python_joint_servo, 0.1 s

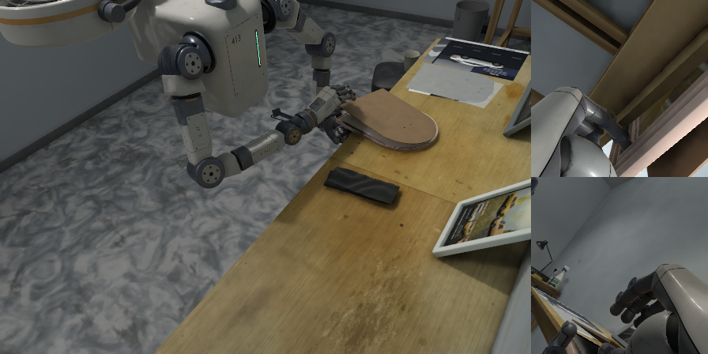R joints 14 18 -70 105 11 6 8, 277 210 878, 28 83 -48, 15 45 88, 30, tips 15 24 124, 21 69 125, 4 69 126, -13 70 122, -27 71 109. L joints 12 49 -93 71 -119 -91 -32, 304 206 813, 39 -44 80, -83 20 52, 59, tips 21 30 115, 22 -49 122, 5 -40 64, -10 -37 59, -21 -38 54. Torso joints 539. Camera 766 -734 1566, -49 55 -68, 80 59 -9
right.servo_j([0.244, 0.307, -1.223, 1.827, 0.193, 0.103, 0.139])
right.gripper.move(0.030)
right.move_thumb(0.015, 0.024, 0.124)
right.move_index(0.021, 0.069, 0.125)
right.move_middle(0.004, 0.069, 0.126)
right.move_ring(-0.013, 0.070, 0.122)
right.move_little(-0.027, 0.071, 0.109)
left.servo_j([0.202, 0.864, -1.625, 1.240, -2.079, -1.591, -0.566])
left.gripper.move(0.059)
left.move_thumb(0.021, 0.030, 0.115)
left.move_index(0.022, -0.049, 0.122)
left.move_middle(0.005, -0.040, 0.064)
left.move_ring(-0.010, -0.037, 0.059)
left.move_little(-0.021, -0.038, 0.054)
torso.move(0.539)

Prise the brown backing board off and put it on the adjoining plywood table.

right.servo_j([0.250, 0.306, -1.218, 1.849, 0.196, 0.078, 0.143])
right.move_thumb(0.016, 0.024, 0.124)
right.move_index(0.021, 0.070, 0.125)
left.servo_j([0.198, 0.844, -1.624, 1.205, -2.079, -1.600, -0.553])
left.move_little(-0.020, -0.038, 0.055)
